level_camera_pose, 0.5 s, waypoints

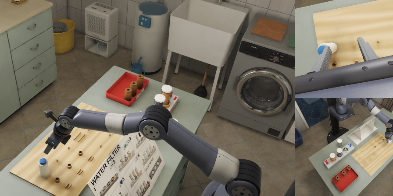R -291 1062 925, -42 90 14, 31 0 95, 60. Base. Camera 1198, 7 64 77, 99 -10 0
R427766481458590514531500595060 B500500500

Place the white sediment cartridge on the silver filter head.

R427766482458590513531500595060 B500554500
